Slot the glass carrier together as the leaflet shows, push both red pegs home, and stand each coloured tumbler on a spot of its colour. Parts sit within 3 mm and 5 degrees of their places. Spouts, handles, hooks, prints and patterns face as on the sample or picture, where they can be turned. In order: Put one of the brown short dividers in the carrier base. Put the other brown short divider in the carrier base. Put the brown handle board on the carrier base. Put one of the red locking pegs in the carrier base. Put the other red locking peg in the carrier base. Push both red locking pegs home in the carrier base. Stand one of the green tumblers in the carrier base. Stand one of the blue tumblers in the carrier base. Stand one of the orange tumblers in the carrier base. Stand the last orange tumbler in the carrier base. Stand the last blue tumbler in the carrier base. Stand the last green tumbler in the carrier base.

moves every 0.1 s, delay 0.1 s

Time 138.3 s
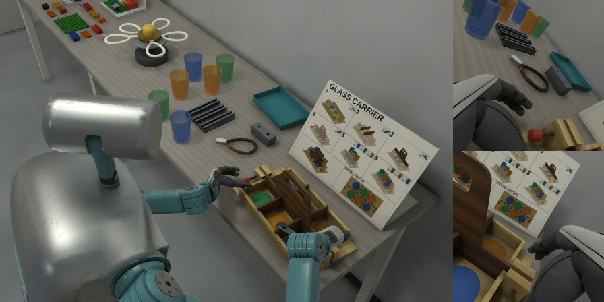C544 R568750419501597525585486550096t516488623i521606624m504606625e530725325 L515755487590535527536478409086t515504625i521403626m504403626e419761472

L504494504507514509500
L504494504507514509500m500496500
L504494504507515510500
L504494504508515510500i500499500
L504494504508514509500e499489526
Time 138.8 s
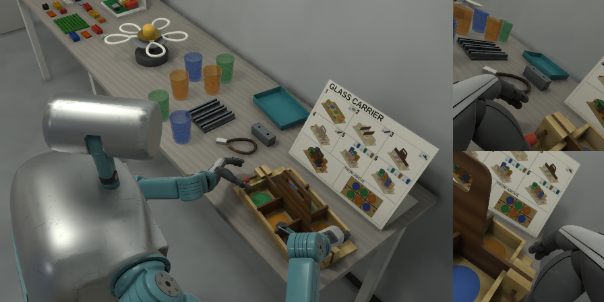C544 R568750419501597525585486550096t516488623i521606624m504606625e530725325 L517752488587549509513495401096t515512623i521394624m504394625e417758483

L505494504507514509500
L505495504507514510500
L505494504507514510500
L505494503507514510500
L505494503507515509500
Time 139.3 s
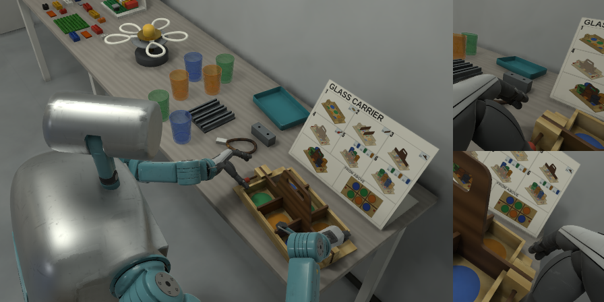C544 R568750419501597525585486550096t516488623i521606624m504606625e530725325 L520750490578563495487509401096t515512623i521394624m504394625e418752495

L505494504507515509500
L505494504507514510500
L505494503508514510500e505481522
L505494503508514509500
L505494503507514509500
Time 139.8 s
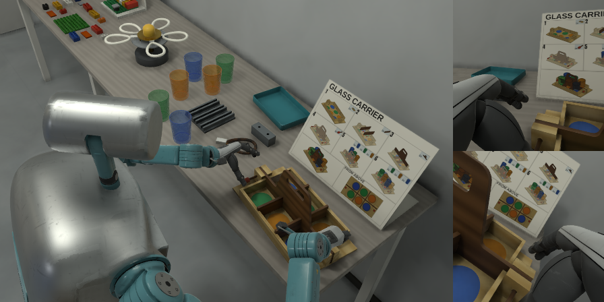C544 R568750419501597525585486550096t516488623i521606624m504606625e530725325 L522747491563576487460518410096t515512623i521394624m504394625e420743506

L505495503507514510500
L506494503507515510500
L506494503507515510500
L505494503507514509500
L505494502507514509500
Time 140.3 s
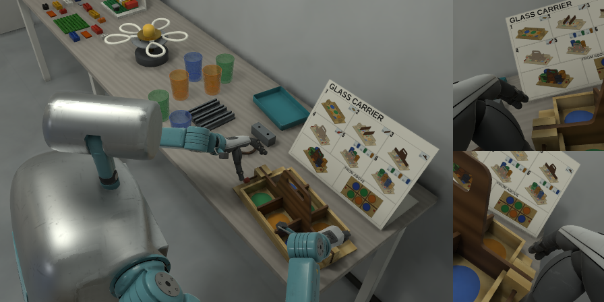C544 R568750419501597525585486550096t516488623i521606624m504606625e530725325 L524745492545588483435519427096t515512623i521394624m504394625e425734513

L506494502507514510500
L506495502508514510500
L506496502508514509500
L505498502507513509500
L504509501504509506500
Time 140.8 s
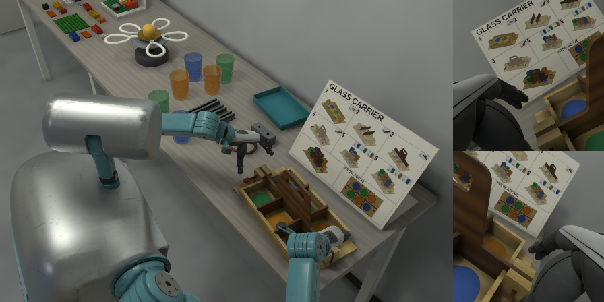C544 R568750419501597525585486550096t516488623i521606624m504606625e530725325 L526743493525596488416515448096t515512623i521394624m504394625e431726517

L502519500502505503500
L500516500
L500506500
hold
hold
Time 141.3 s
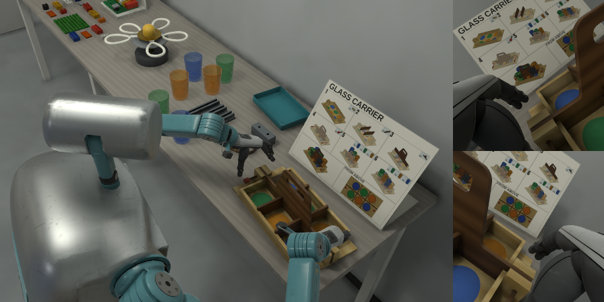C544 R568750419501597525585486550096t516488623i521606624m504606625e530725325 L527748494522597488413514452096t515512623i521394624m504394625e430727516

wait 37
R502506500500501500500 L500507500e499500501
R504512500500502500500 L500513500500499500500e497502500
R503515500 L500516500
R502514500 L500516500
R500513500 L500515500
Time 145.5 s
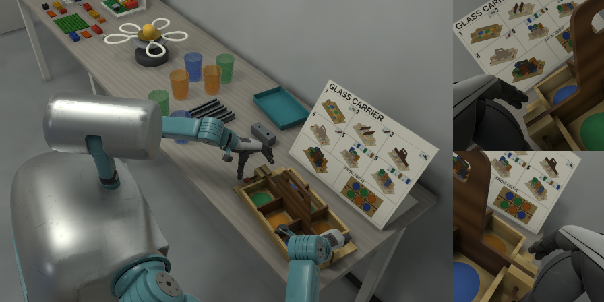C544 R569755419501597525586486549096t516488623i521606624m504606625e529727325 L527753493522597488414514452096t515512623i521394624m504394625e429729516

R500512500 L500513500
R500507500 L500507499
R500503500
hold
hold
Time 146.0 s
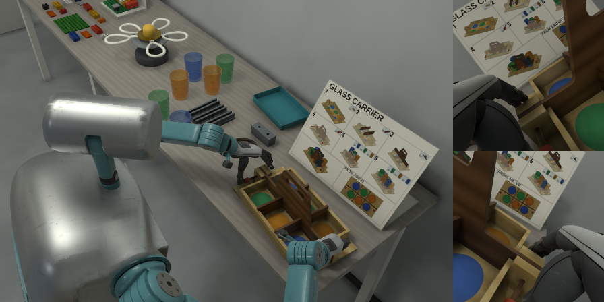C544 R569759419501597525586486549096t516488623i521606624m504606625e528728325 L527758493522597488414514452096t515512623i521394624m504394625e428730515

Rt500506502i500498501m500497501 Lt500494502i500502501m500501500
Rt500511501i500495501m500494500 Lt500490502i500505502m500505500
Rt500509501
Rt500501500i500493500m500495500 Lt500495500i500505501m500505500
Ri500500501m500494500 L500501500t500502500i500499500m500505500
Lm500505500
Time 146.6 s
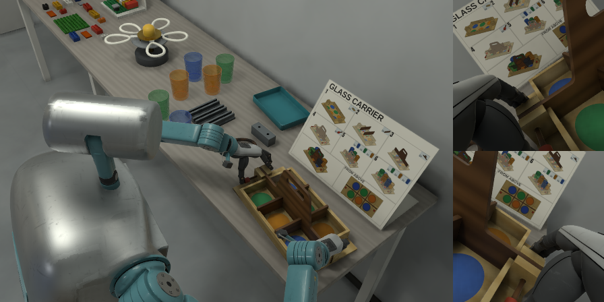C544 R569759419501597525586486549092t515493624i521599625m505599625e528728325 L527757493522597489414514452091t515505624i521398625m504400625e428730515

Rm500495500 Lm500505500
Rt500510502i500493501m500498500 Lt500497500i500501500m500501500
Rt500523502i500485502m500494500 Lt501486502i499508502m500504500
Rt501537501i499477502m500489500 Lt501472502i499516503m500509500
Rt501542499i499476502m500486500 Lt501461500i499524504m500514500
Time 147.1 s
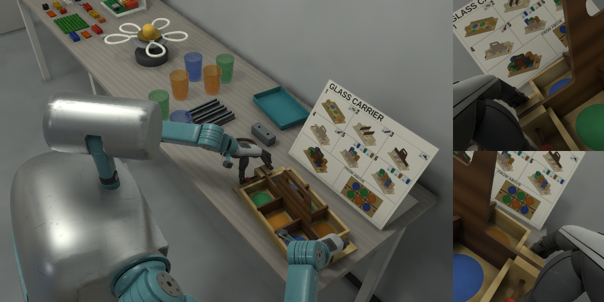C544 R569759419501597525586486549086t516496624i521597626m505596625e528728325 L527758493522597489414514452089t515504625i521399626m504402625e428730515

Rt501539497i499476500m500485499 Li499523503
Ri500477499m500485498 Lt501468497i499522502m500512499
Rt502528495i500477498m500484498 Li499521501m500511499
Rt503529493i499476496m500482497 Lt502477495i500519499m500510498
Rt504531491i499473495m500480497 Lt501477495i500518498m500509499
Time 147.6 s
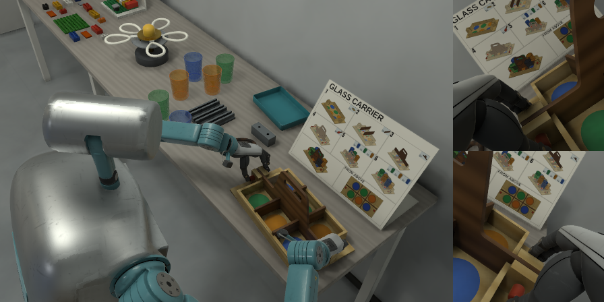C544 R569759419501597525586486549055t514515625i521585626m505585625e528728325 L527757493523597489414515452057t515485626i521412629m504414625e428730515

Rt504532491i499474495 Lt501476494i500518497m500509499
Rt505534491m500484497 Lt501473493i500518497m500512499
Rt505535491i499477496 Lt502468490i500524495m500519497
hold
Lt502467491
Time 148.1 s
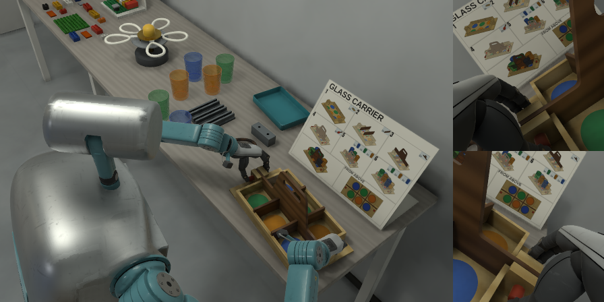C544 R569759419501597525586487549054t514513624i521582626m505582625e528728325 L527758493522597488414514452054t515486625i521417626m504417625e428730515

Lt502466491i499521496m501516497
Rt506535491
hold
hold
Lt501466491
hold
hold
hold
hold
Rt506535491
hold
Rt507536491m499486497
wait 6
Lt500465491
hold
hold
hold
hold
Rt507536491
hold
hold
hold
Rm500486498
Rt508536491
hold
R501501501m500486497 L501500501
R502501501 L502500502
R503501502 L503500502
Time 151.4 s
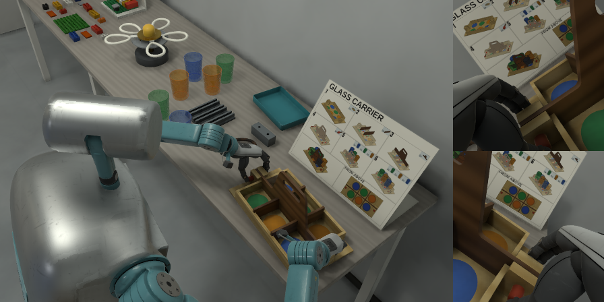C544 R569759419501597525586486550054t515513624i521582626m504581625e528728325 L527758494522597488414513451054t515486625i521417626m504417625e429730515

R504501502i499478496 L503500502
R504501502 L503500502
R504501502 L503501502
R504501502 L503501502
R504501502 L503501502
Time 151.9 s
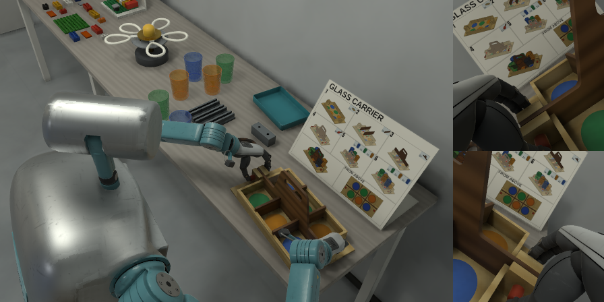C544 R571759420501597525586487550054t515512624i521581626m504581625e528728326 L528758494522597488414513451054t515486624i521417626m504417625e430730515

R504502502 L503501502
R504502502 L503501502
R504502502 L503501501m500515498
R505502502 L503501501
L503501501
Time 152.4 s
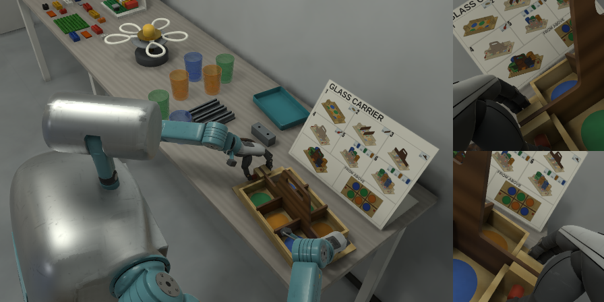C544 R572759420501597525586486550054t515512624i521581626m504581625e529728327 L530758495522597488414514451054t515486624i521417626m504417625e431730515

Li500521496
hold
hold
hold
Lt500466491
hold
hold
hold
hold
hold
hold
Rm500487498
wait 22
Lt499466491
hold
hold
hold
hold
hold
hold
Lt500466491
hold
Lm500516497
hold
hold
hold
hold
hold
hold
hold
hold
hold
Rt506534492i499479496 Lt499468492i500520497m501515497
Rt503517498i500490499m500494499 Lt499484498i500510499m500507499
Rt500499500i500501500m500500501 Lt500501500i500499500m499500500
Rm500501500 Lm500499500
Rt500499500i500502500m500502500 Lt500501500i500499500m500499500
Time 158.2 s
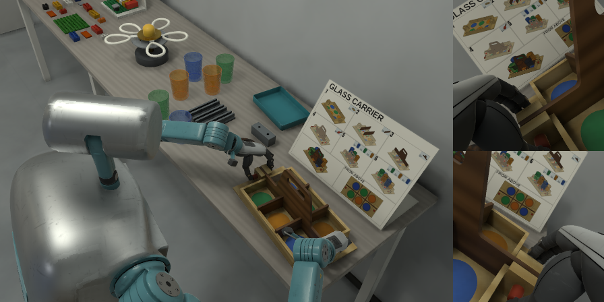C544 R573759421501597525586486549057t515511624i521583626m504582626e529728327 L530758495522597488414513451057t515488625i521415626m503416625e431730515

Rt500499500i500502500m500502499 Lt500501500i500498500m500498500
Rt500498500i500503500m500503500 Lt500503500i500497500m500497500
Rt500491500i500508500m500508500 Lt500511499i500491500m500491500
Rt500489500i500510500m500510500 Lt500512500i500490500m501490500
Rt500492500i500507500m500506500 Lt500508500i500494500m501494500
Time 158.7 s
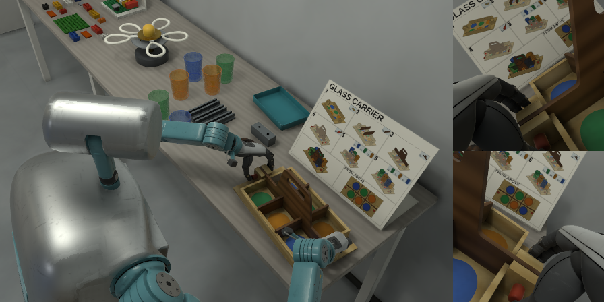C544 R573759421501597525586486549070t515505625i521590626m504589626e529728327 L530758495522597488414514452071t515495624i521408626m503409626e431730515

Rt500497500i500502500 Li500500499m501500500
Li500502500
Rt500501500 Lm500501500
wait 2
R500489500 L500486500
R500478500 L500472500
R500468500 L500460500
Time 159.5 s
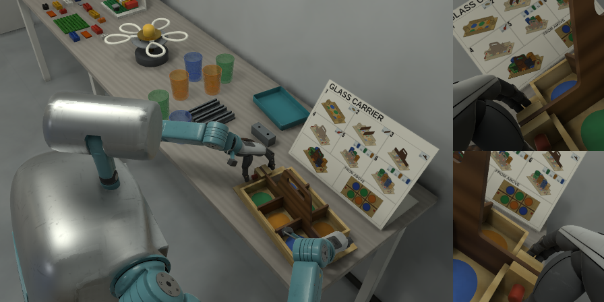C544 R573756421502597525586486549079t515500624i521594626m504593626e530727328 L530754495522597488414514452079t515500624i521406626m504407626e432728516

R500464500e510483503 L500454500
R500461500 L500450500
R500461500 L500450500
R500468500 L500459500e514479505
R500477501 L500470500
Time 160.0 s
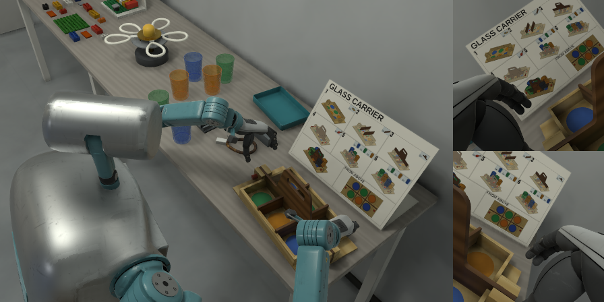C544 R573737421502597525586486549079t515500624i521594626m504593626e534719330 L530730495522597488414514452079t515500624i521407626m504407626e439718518

R500488500 L500484500
R500496500
hold
hold
hold
R500497500 L500497500
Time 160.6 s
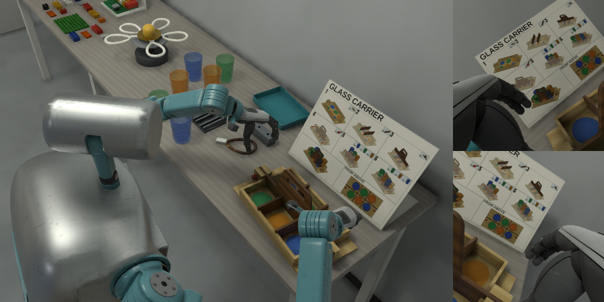C544 R573733421501597525586486549079t515500624i521594626m504593626e535718330 L530724495522597488414514452079t515500624i521407626m504407626e440716519

R499489500500500499500e495500506 L500489500e503500492
R499480500e490498510 L499480500e504497485
R499475499e488493511 L499475499e503492483
R500477499e489490511 L499477499e503489485
R501483501e489490510 L501483500e502491485
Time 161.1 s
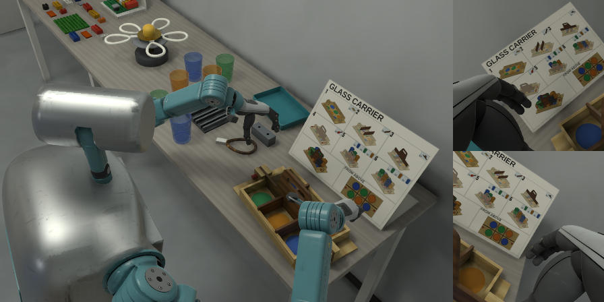C544 R572723420502597525586485549079t515500624i521594626m504593626e531715335 L530714495522597488414514452079t515500624i521407626m504407626e442713513

R501491501e490496509 L502491501e502497486
R500498501500500501500e493503507 Le502503490
hold
hold
hold
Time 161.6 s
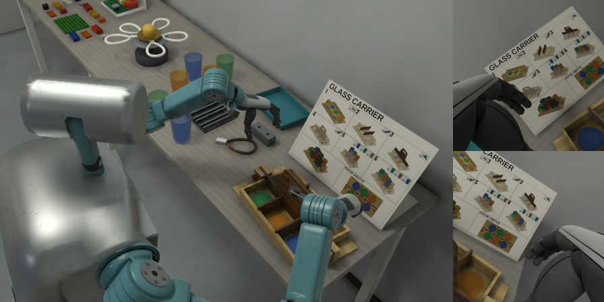C544 R573721421501597525586486549079t515500624i521594626m504593626e528715338 L530712495522597488414514452079t515500624i521407626m504407626e443713508

hold
L500500500
B500503500
B500508501
B501514502
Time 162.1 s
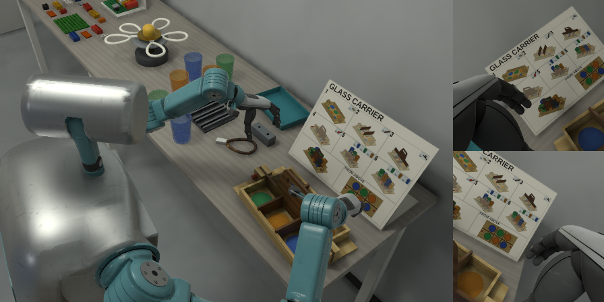C544 R572721422501597525586486549079t515500624i521594626m504593626e528714339 L529712497522597489414514452079t515500624i521407626m504407626e442712510

B501520502
B502526502
B502532503
B502537504
B502542505
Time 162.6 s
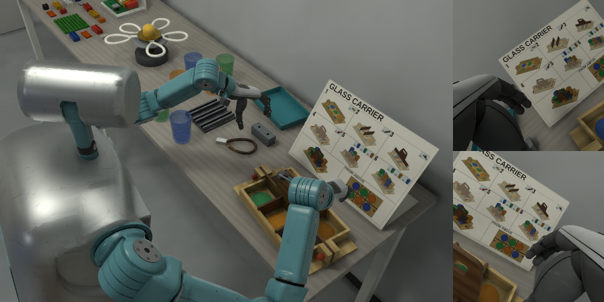C544 R565721438501597525586486550079t515500624i521594626m504593626e522714354 L522712512522597489414514451079t515500624i521407626m504407626e434712524

B502546505
R500500500 B503551505
B503555505
B503559506
B503562507
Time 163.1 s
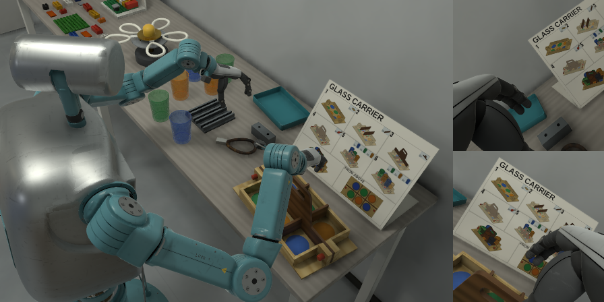C544 R552721467501597525585486552079t515500624i521594626m504593626e510714382 L507712540522597489415514449079t515500624i521407626m504407626e419712550

B504565507
B504567507
B504569507
B503571507
B503572507
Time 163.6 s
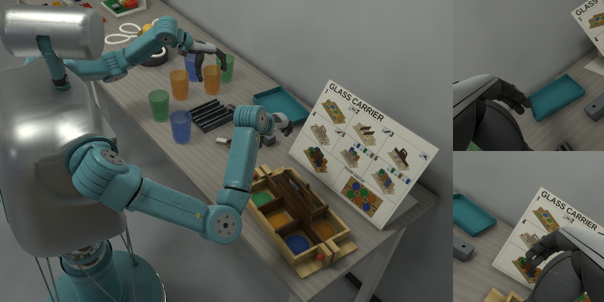C544 R533721504500597525583486554079t515500624i521594626m504593626e494714419 L487712577523597490417514447079t515500624i521407626m504407626e398712584

B504572507
B504572508
B504572508
B504571507
B504569507
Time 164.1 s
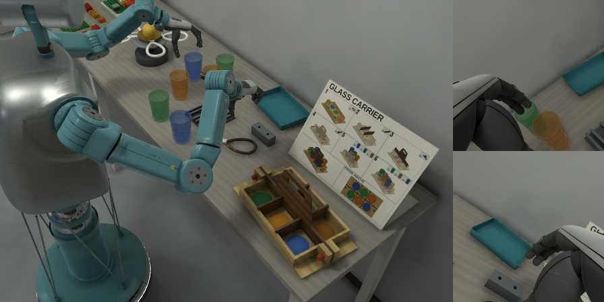C544 R513720544499597525582486556079t515500624i521594626m504593626e476714457 L464712615523597490418514444079t515500624i521407626m504407626e376712620

B503567507
B503564507
B503561506
B503558506
B503554506
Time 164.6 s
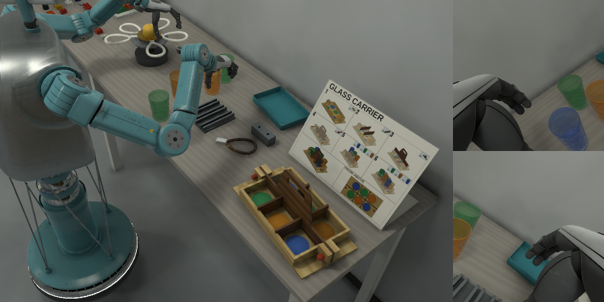C544 R494721578499597525580486558079t515500624i521594626m504593626e459714490 L443712647523597491420514442079t515500624i521407626m504407626e355712650

B503550505
B503546504
B502541504
B502536504
B502530503
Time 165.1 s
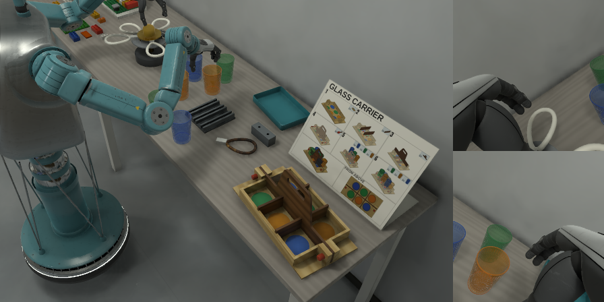C544 R480720601498597525579486560079t515500624i521594626m504593626e447714513 L428712670524597491421514441079t515500624i521407626m504407626e340712671

B501525503
B501519502
B501513501
B500507501
hold
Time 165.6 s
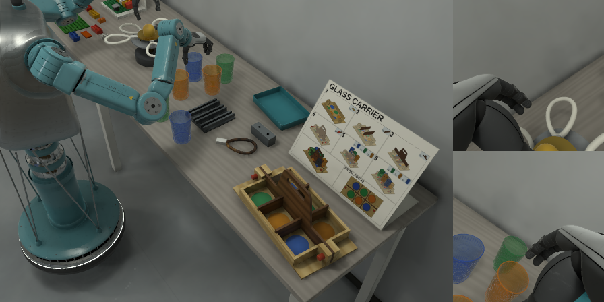C544 R475721611498597525579486560079t515500624i521594626m504593626e442714522 L422712679524597491421514440079t515500624i521407626m504407626e334712679

hold
hold
hold
hold
hold
R506502504502504501500t501497500i500503500m500503500
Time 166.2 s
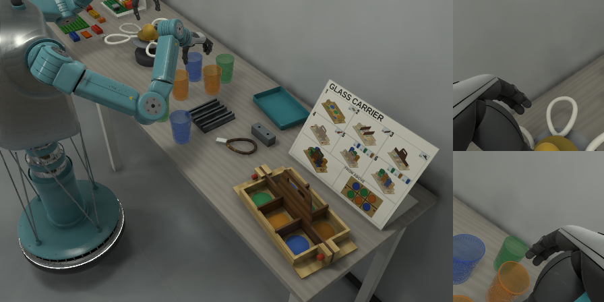C544 R474721610498597525579486560079t515500624i521594626m504593626e442714522 L422712678524597492421514440079t515500624i521407626m504407626e334712679

R513504509505508503500t501491500i500508500m500509500
R518506513507512504500i500508500m500509500
R520506515508514505500
R521506516508515505500t500498500
R522506516508516505500
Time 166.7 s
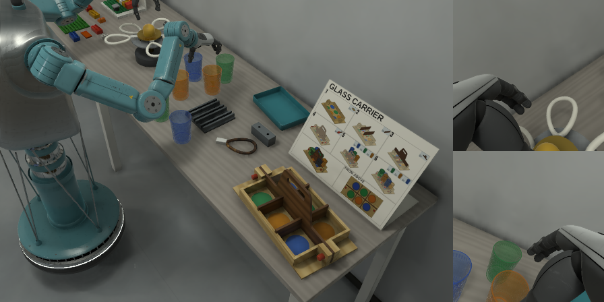C544 R484723617497593536590487541096t515491624i521602625m504602626e440717529 L422712678523597492421514440079t515500624i521407626m504407626e334712679

R522507516508516504500
R522507516509515504500
R522506517509515504500
R522506517508515505500
R521507516508515505500
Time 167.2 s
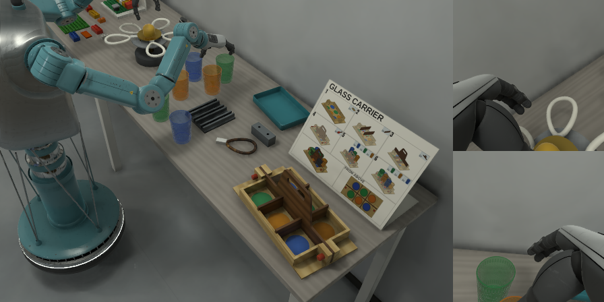C544 R496726626501586550599492513096t515491624i521602625m504602626e438717540 L422712678523597492421514440079t515500624i521407626m504407626e334712679

R521508516509516504500
R521508516509516504500
R520510515508514504500
R513517510505509503500
R505521505502504501500
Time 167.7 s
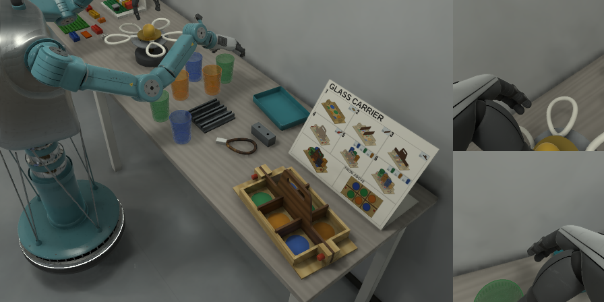C544 R506732634508579561599500488096t515491624i521602625m504602626e435714551 L422712679523597492421514440079t515500624i521407626m504407626e334712679

R501515501
R500506500
hold
hold
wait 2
R499496501500496500500
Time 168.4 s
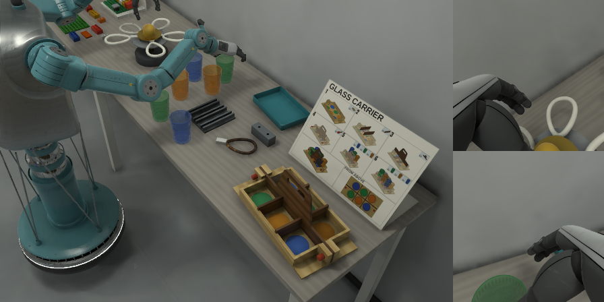C544 R506736634508579561599500487096t515491624i521602625m504602626e434716551 L422712679523597492421514440079t515500624i521407626m504407626e333712679

R497493503500492500500
R495493506500487500500
R493498508500484500500
R495504507500486501500
R497507504500490500500
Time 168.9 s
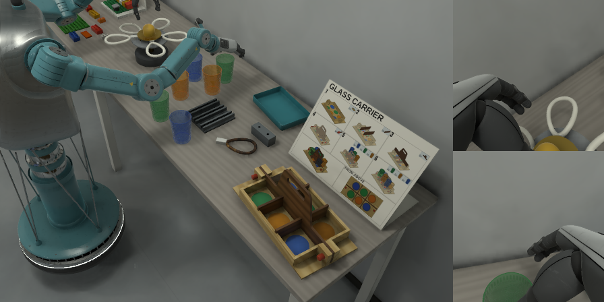C544 R503735637495579561600500508096t515491624i521602625m504602626e436714550 L422712679524597492421514440079t515500624i521407626m504407626e333712679

hold
R499502500
hold
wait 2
R500510504
R499521507
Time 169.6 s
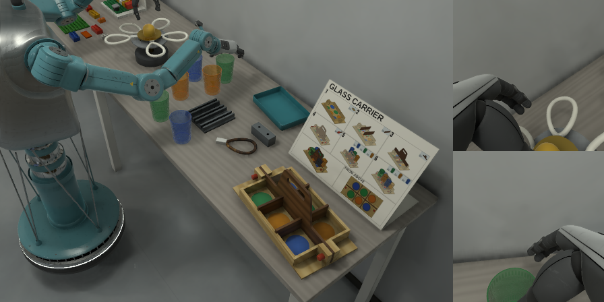C544 R503736638493579561599499512096t515491624i521602625m504602626e436714550 L422712678523597492421514440079t515500624i521407626m504407626e333712679

R499525508
R499521508
R500512505
hold
R500500500
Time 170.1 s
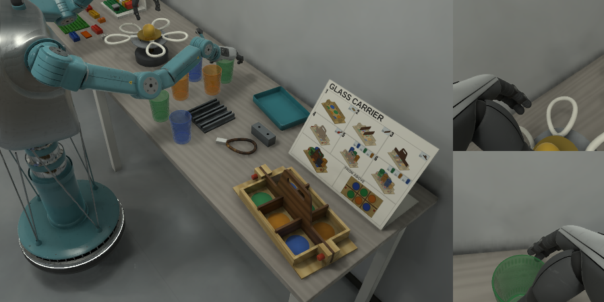C544 R503746641493579561599500512096t515491624i521602625m504602626e434714553 L422712679523597492421514440079t515500624i521407626m504407626e334712679

hold
hold
Rt500506500i500494500m500496499
Rt500512500i500488500m500490499
Ri500489500m500489500
Rt500498500i500502500m500501501
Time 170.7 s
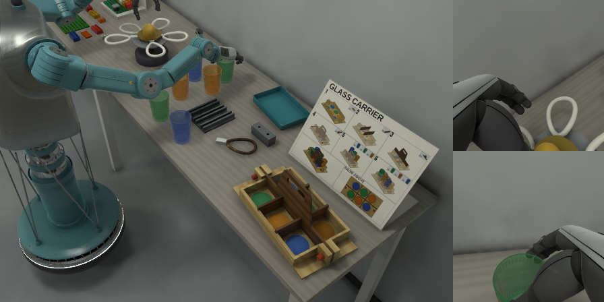C544 R502746641493579561599500512076t516502626i521592626m504594625e434714553 L422712679524597492421514440079t515500624i521407626m504407626e333712679

Rt500501500i500499500m500500501
Rt500512500i500491500m500494499
Rt500519500i500486500m500490499
Rt500494499i500502500m500499500
Rt500498500i500499500m500499500
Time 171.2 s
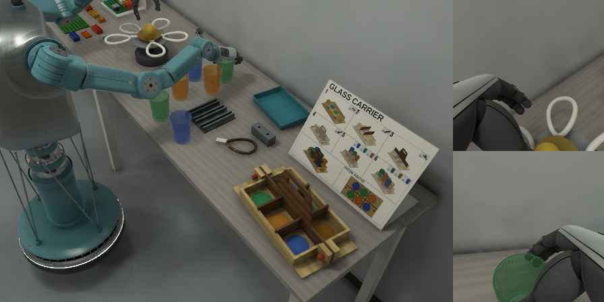C544 R503746641493579561599500512074t515502625i521591626m504591625e434714553 L422712679523597492421514440079t515500624i521407626m504407626e333712679

Rt501506500i499495500m500498500
Rt501514500i499490500m500495499
Rt500515500i500490500m500495500
Ri500489500m500494500
Rt500514500i500489500m500494500
hold
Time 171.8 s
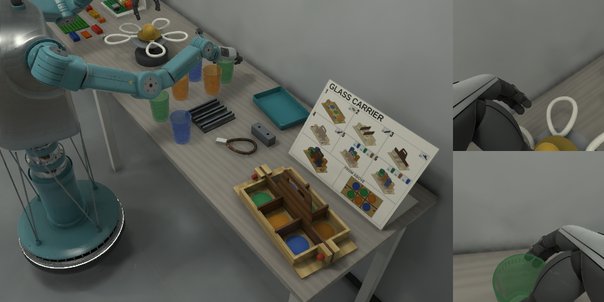C544 R503746641493579561599500512070t515503625i521588626m504588625e434714553 L422712679523597492421514440079t515500624i521407626m504407626e333712679

Rt501515500
hold
R500498500
R500486500e505495497
R500471500
R498457498
R495451496
R494447495
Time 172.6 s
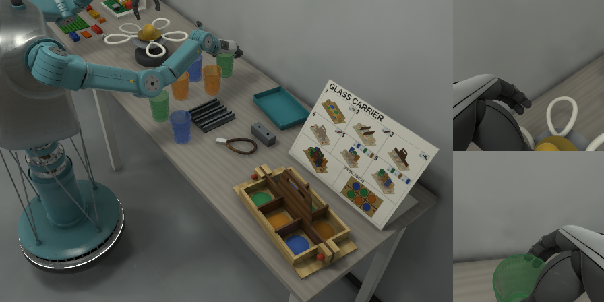C544 R502733641493579561599499512070t515503625i521588626m504588625e437711551 L422712679524597492421514440079t515500624i521407626m504407626e333712679

R491448493
R486452489
R479460484
R470478477e503511479
R464497473
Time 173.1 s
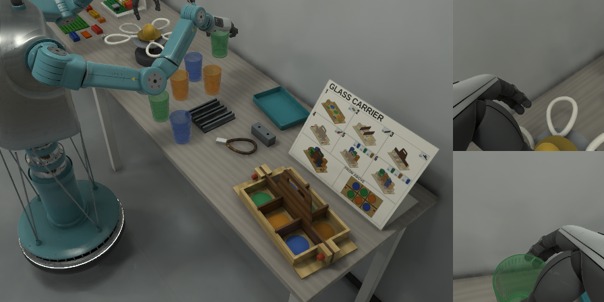C544 R494709635493579561599499512070t515503625i521588626m504588625e440710546 L422712679524597491421514440079t515500624i521407626m504407626e333712679

R469511476
R479515484
R489511492
hold
hold
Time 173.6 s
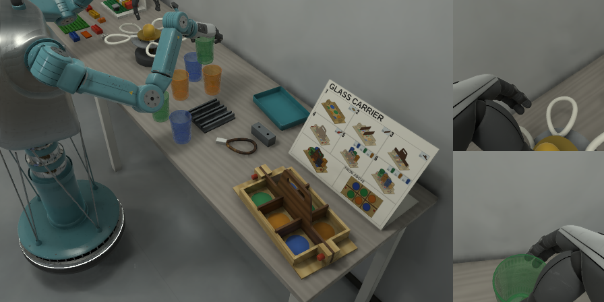C544 R482713626493579561599499512070t515503625i521588626m504588625e438718538 L422712679523597492421514440079t515500624i521407626m504407626e333712679

hold
B500498500
B500494500
R500500500 B500487500
B500480500
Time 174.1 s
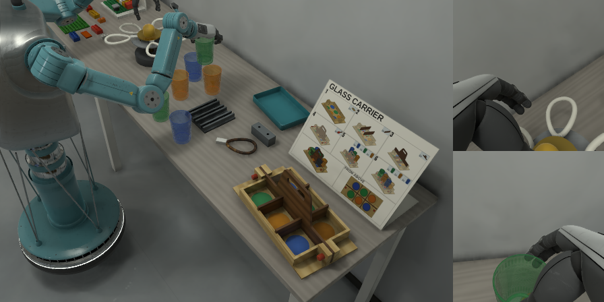C544 R483713625493579561599500512070t515503625i521588626m504588625e439718536 L423712677524597491421514440079t515500624i521407626m504407626e335712677

B500474501
B500468501
B500462501
B500456501
B500451501
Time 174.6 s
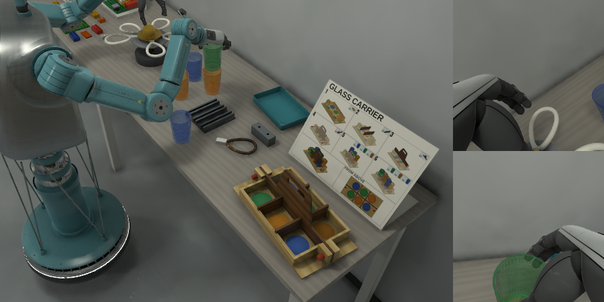C544 R493713612493579561599500513070t515503625i521588626m504588625e450718522 L433712664524597492421514440079t515500624i521407626m504407626e346712662

B500447501
B499443501
B499439501
B500435501
B500433502
